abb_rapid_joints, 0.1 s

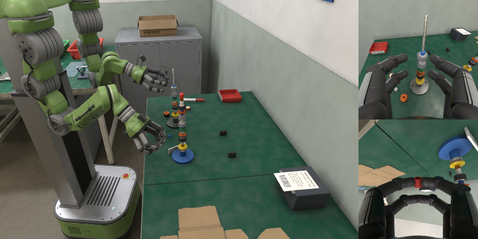R joints 17 -23 31 121 151 97 61, 501 -327 125, 71 -22 -67, 30 96 0, 7, tips 18 -11 130, 18 12 130, -18 5 129, -18 -5 130. L joints -48 -30 35 124 110 89 -81, 463 19 212, 93 -4 -37, -4 -100 0, 40, tips 18 28 147, 18 -28 147, -18 -28 147, -18 28 147. Torso joints 643. Base. Camera 648 -979 678, -10 83 -55, 99 10 -2
T_ROB_R: MoveAbsJ [17.1,-23.0,30.6,120.8,150.7,96.7,60.9], vmax, fine, tool0;
T_ROB_R: g_MoveTo 7.0;
T_ROB_R: Set_thumb [18.4,-11.4,130.3];
T_ROB_R: Set_index [18.4,11.6,130.2];
T_ROB_R: Set_middle [-18.4,4.7,129.3];
T_ROB_R: Set_ring [-18.4,-5.0,129.5];
T_ROB_L: MoveAbsJ [-48.2,-30.1,35.2,124.4,110.3,89.1,-81.4], vmax, fine, tool0;
T_ROB_L: g_MoveTo 40.3;
T_ROB_L: Set_thumb [18.4,28.3,147.0];
T_ROB_L: Set_index [18.4,-27.9,146.7];
T_ROB_L: Set_middle [-18.4,-28.0,146.9];
T_ROB_L: Set_ring [-18.4,28.3,146.7];
Set_torso [643.0];
Set_base [0.0,0.0,0.0];

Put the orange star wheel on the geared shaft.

T_ROB_R: g_MoveTo 0.0;
T_ROB_R: Set_thumb [18.4,3.6,120.2];
T_ROB_R: Set_index [21.4,-14.5,109.2];
T_ROB_R: Set_middle [-18.4,-19.2,110.5];
T_ROB_R: Set_ring [-18.4,19.2,110.5];
T_ROB_L: MoveAbsJ [-46.2,-33.1,28.3,124.7,112.2,79.7,-71.2], vmax, fine, tool0;
T_ROB_L: g_MoveTo 41.4;
T_ROB_L: Set_thumb [18.4,28.9,146.9];
T_ROB_L: Set_index [18.4,-29.0,146.7];
T_ROB_L: Set_middle [-18.4,-29.1,146.9];
T_ROB_L: Set_ring [-18.4,29.3,146.6];
Set_base [0.1,-0.1,0.0];
